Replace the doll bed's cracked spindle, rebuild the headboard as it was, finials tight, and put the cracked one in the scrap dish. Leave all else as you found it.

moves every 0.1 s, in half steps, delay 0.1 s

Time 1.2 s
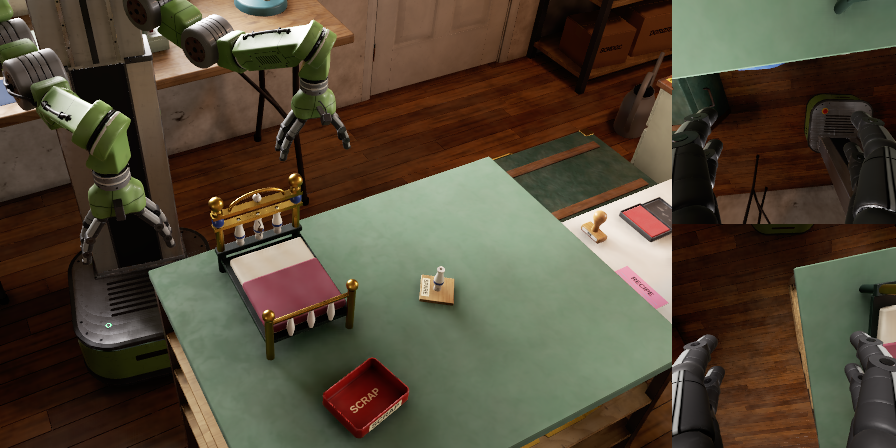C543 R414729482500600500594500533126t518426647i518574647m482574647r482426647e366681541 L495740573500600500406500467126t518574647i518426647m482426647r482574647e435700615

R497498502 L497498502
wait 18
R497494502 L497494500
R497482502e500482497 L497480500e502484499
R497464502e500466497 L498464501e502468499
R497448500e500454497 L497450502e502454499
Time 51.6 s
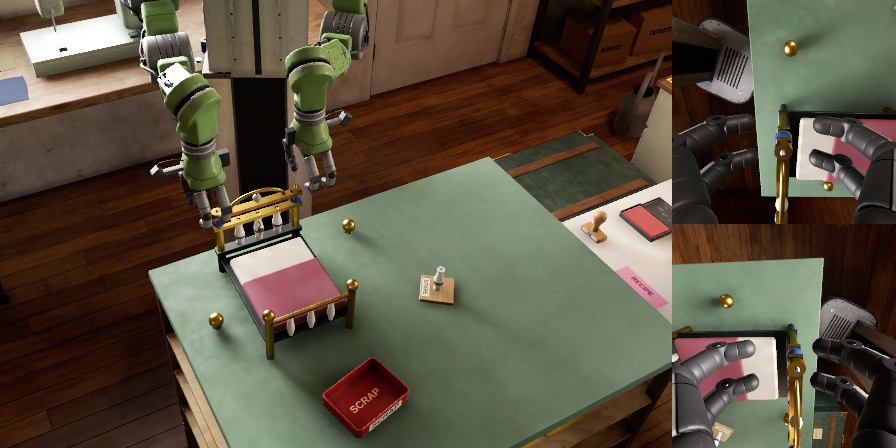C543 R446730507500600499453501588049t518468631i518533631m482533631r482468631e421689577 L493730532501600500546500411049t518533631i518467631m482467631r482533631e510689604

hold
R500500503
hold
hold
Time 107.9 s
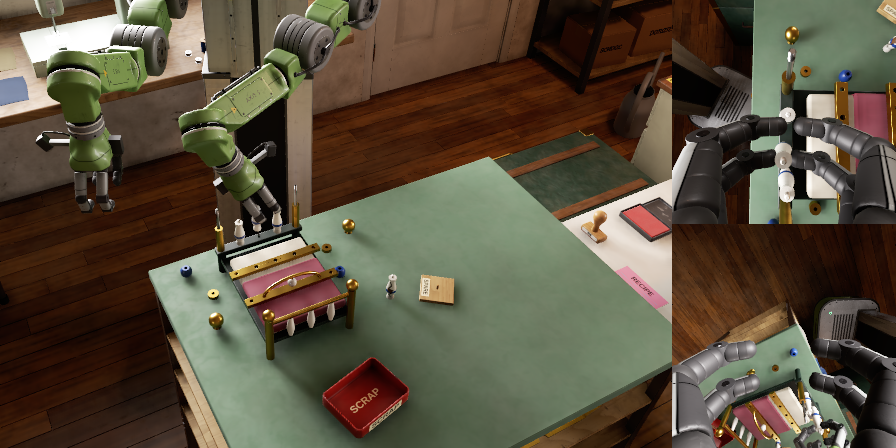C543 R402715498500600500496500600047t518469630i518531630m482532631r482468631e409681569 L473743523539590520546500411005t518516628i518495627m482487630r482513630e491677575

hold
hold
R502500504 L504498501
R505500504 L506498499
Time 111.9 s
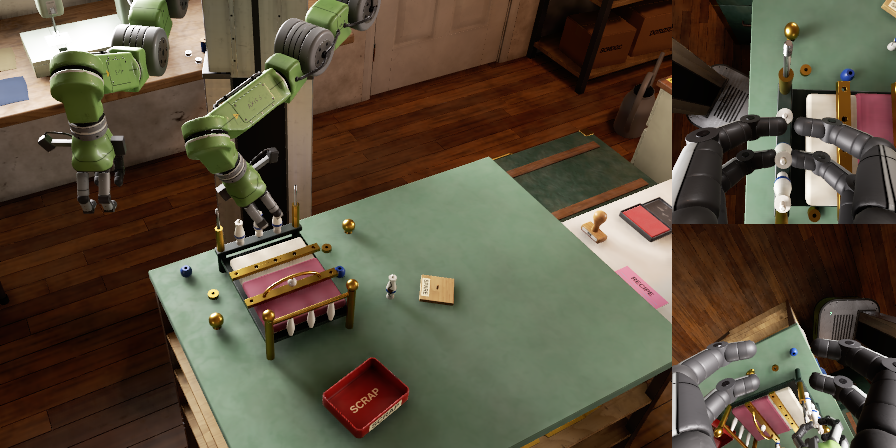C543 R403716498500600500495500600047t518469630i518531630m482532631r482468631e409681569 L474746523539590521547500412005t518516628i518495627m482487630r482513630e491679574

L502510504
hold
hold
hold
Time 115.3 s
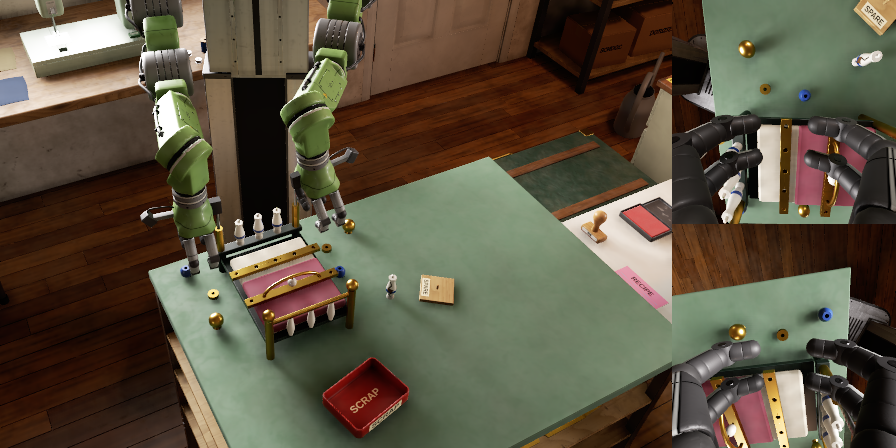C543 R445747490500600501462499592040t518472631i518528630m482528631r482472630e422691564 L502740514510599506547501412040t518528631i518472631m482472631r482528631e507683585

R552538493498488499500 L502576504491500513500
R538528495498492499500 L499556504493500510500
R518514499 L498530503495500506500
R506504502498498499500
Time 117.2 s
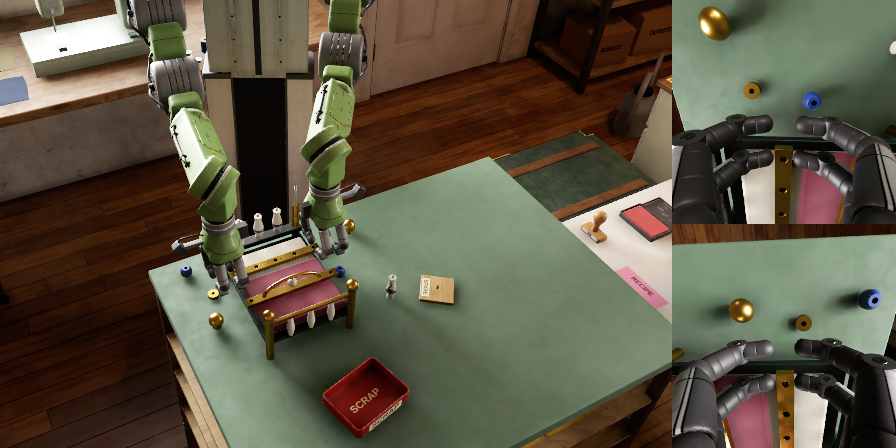C543 R455761488501600500453500588013t518485631i518515631m482515631r482484631e427694561 L503761514500600500547500412014t518515631i518485631m482484631r482515631e509693591

Rt500494499i500498499m500497498r500503499 Lt500506499i500502498m500503498r500497498
R499500502t500495498i500495497m500493496r500506497 Lt500504498i500505497m500507496r500493496
Rt500499497i500493496m500491495r500508495 Lt500500497i500507496m500508495r500491495
Ri500495497r500508496 Lt500498498m500508496r500492496
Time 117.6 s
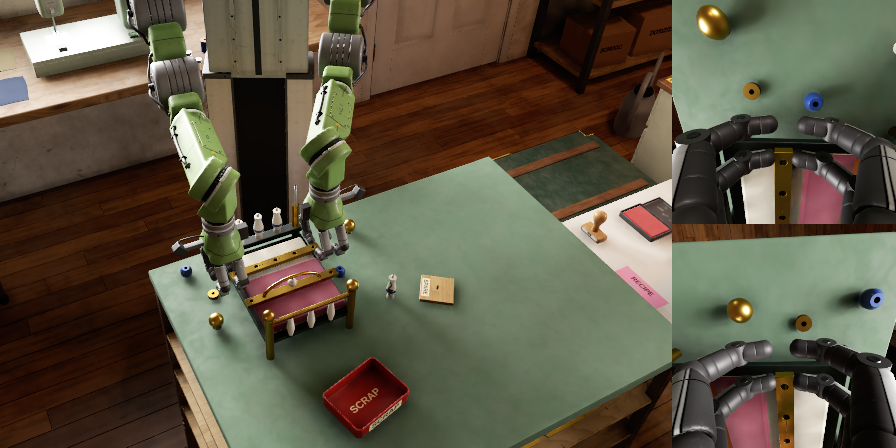C543 R455761488501600500453501588013t518482629i518511629m482515630r482485630e427694561 L503761514500600500547500412014t518519629i518489629m482485630r482515630e509693591

hold
Rr500507497 Li500501500
hold
Li500499500
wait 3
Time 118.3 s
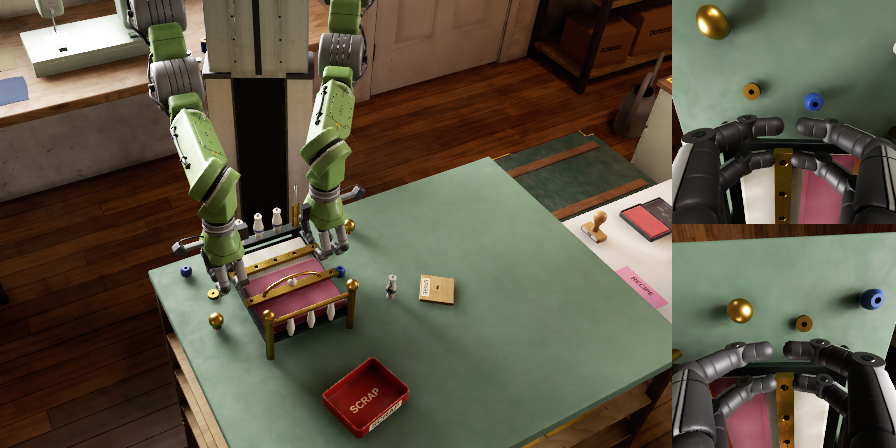C543 R455761488501600500453501588008t518484628i518507627m482515630r482485630e427694561 L503761514500600500547500412009t518517628i518492627m482485630r482515630e509693591

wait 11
R499476502 L499476502
R499452502 L499452502
R499422502 L499424502
R499406504 L499406504e501484496
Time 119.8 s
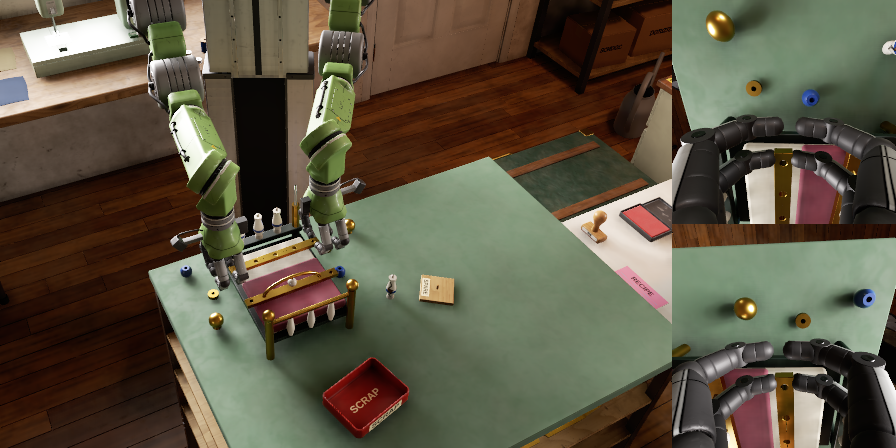C543 R455753488501600499453501588008t518484628i518507627m482515630r482485630e427692561 L503753514500600500547500412009t518517628i518492627m482485630r482515630e509690591

R497396508e502476494 L497396508e498482496
R493400517502500501500e499464502 L492400514e499490494
R480424537 L480424535
R468448558 L469448556
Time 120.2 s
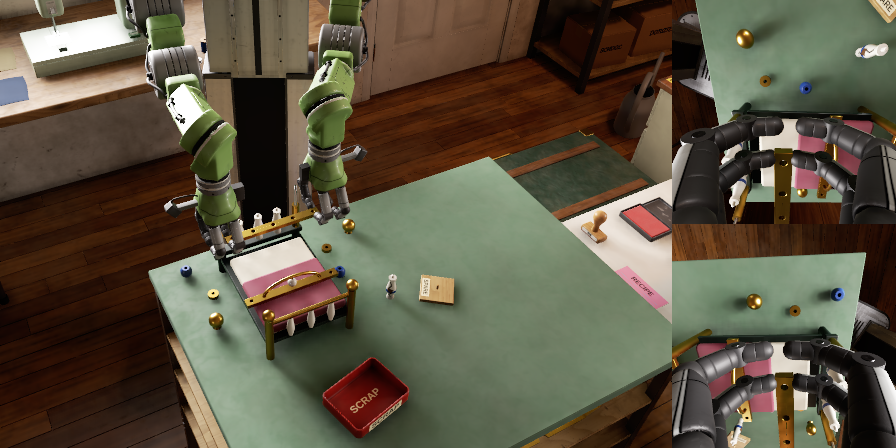C543 R453734491501600499453501588008t518484628i518507627m482515630r482485630e426686563 L501734517500600499547499412009t518517628i518492627m482485630r482515630e509688592

R460476575 L461476573
R459488577 L459488577
R468504561 L468504561
R478510536 L480510537
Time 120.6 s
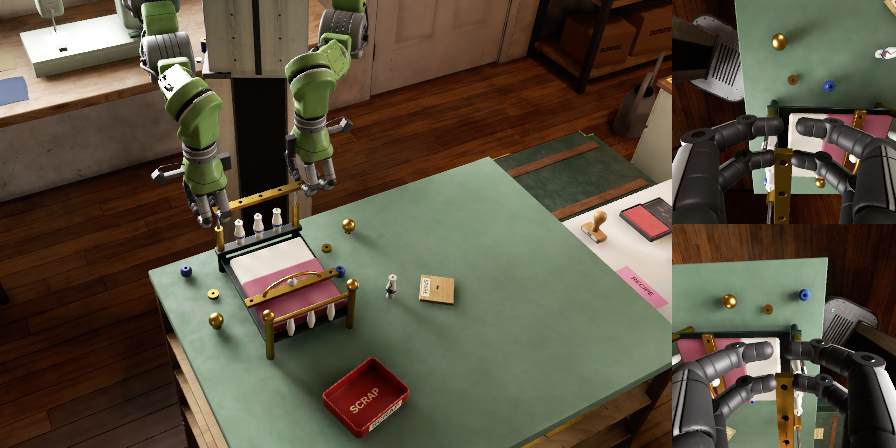C543 R446731505501600499453501588008t518484628i518507627m482515630r482485630e421688576 L494731531501600499547499412009t518517628i518492627m482485630r482515630e510686604

R491510516 L491510516
hold
R500500500 L500502500
hold
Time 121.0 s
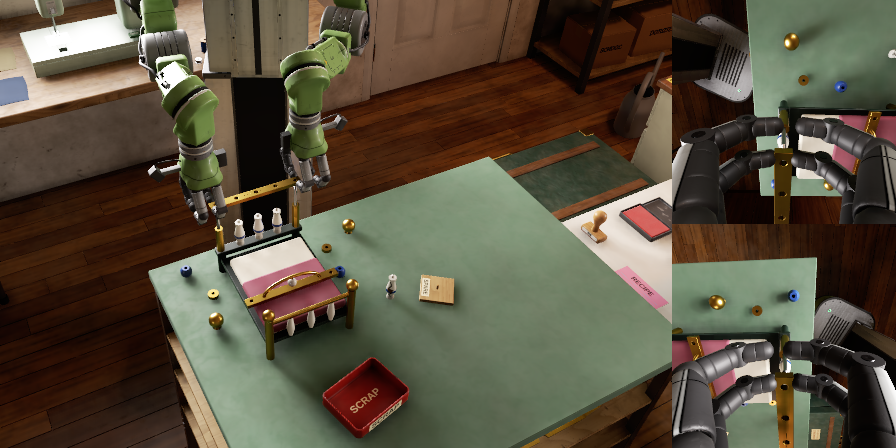C543 R445732507500600500453500588008t518484628i518507627m482515630r482485630e420688578 L493733532500600500547500412009t518517628i518492627m482485630r482515630e511686605

hold
hold
R498498506 L499498504
R501498506 L499498504
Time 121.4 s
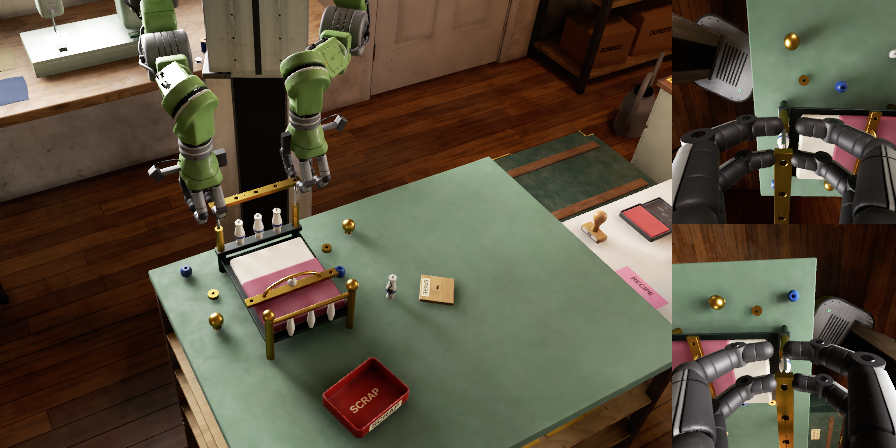C543 R445732507500600500453500588008t518484628i518507627m482515630r482485630e420688578 L492732533500600500547500412009t518517628i518492627m482485630r482515630e511686605

hold
R500498503
hold
hold
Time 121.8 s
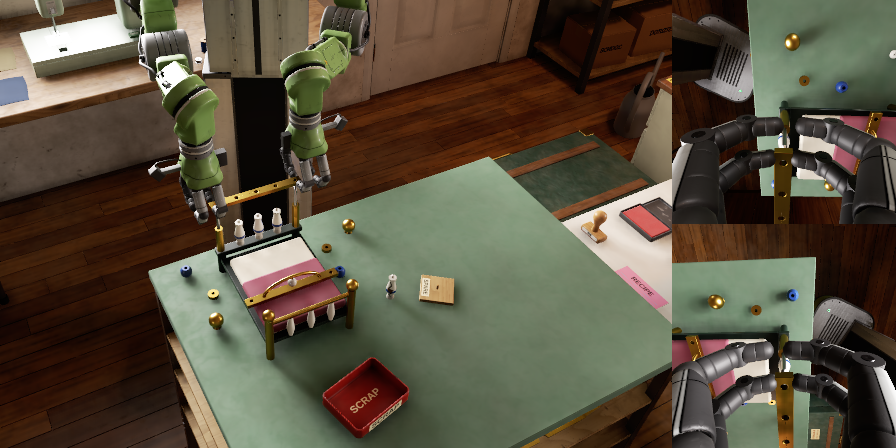C543 R445732508500600500453500588008t518484628i518507627m482515630r482485630e420688578 L493732533500600500547500412009t518517628i518492627m482485630r482515630e511686606

hold
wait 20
R500502503 L500500503
R502504501500502500500 L502504501498502499500
R502506501 L502506501
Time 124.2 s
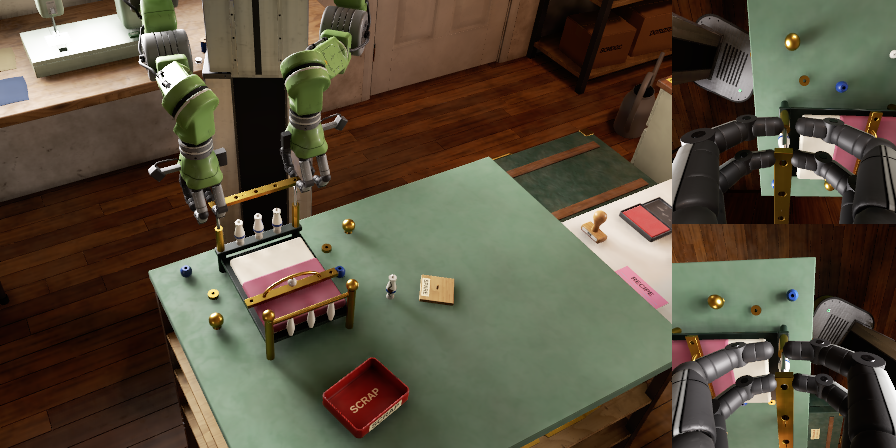C543 R445733508500600500453500588008t518484628i518507627m482515630r482485630e420689578 L493733533500600500547500412009t518517628i518492627m482485630r482515630e511686606

R499506502 L500506500
R499506502 L499506502
R500506503 L499508502
R500504503
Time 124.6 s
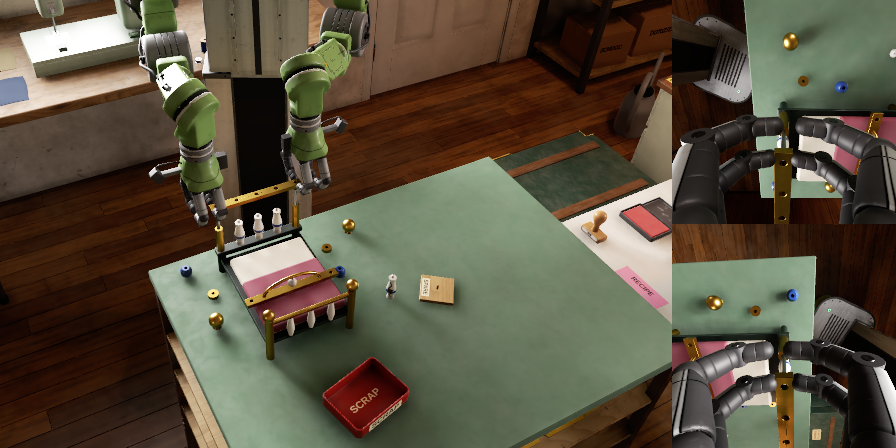C543 R445734507500600500454500589008t518484628i518507627m482515630r482485630e420690578 L493734533501600500546500411009t518517628i518492627m482485630r482515630e511687606

hold
hold
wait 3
R500500500 L500498500
R501500498
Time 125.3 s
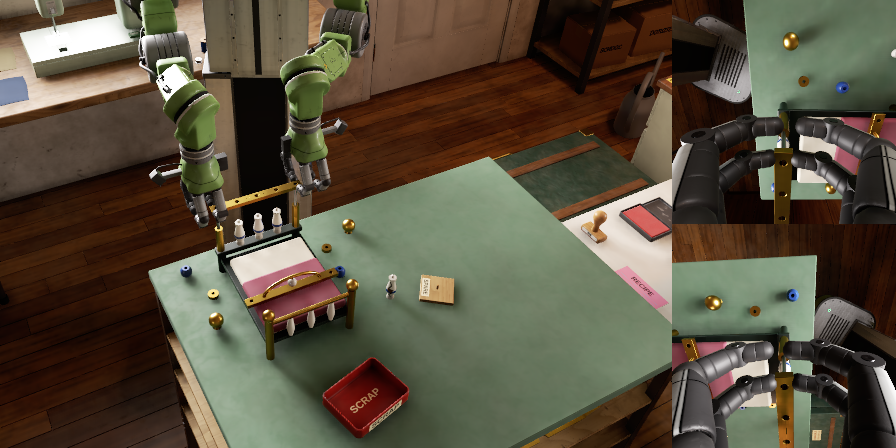C543 R445735508500600500454500589008t518484628i518507627m482515630r482485630e420690578 L493735533501600500546500411009t518517628i518492627m482485630r482515630e511687606

hold
hold
hold
hold
R500516503 L499518502
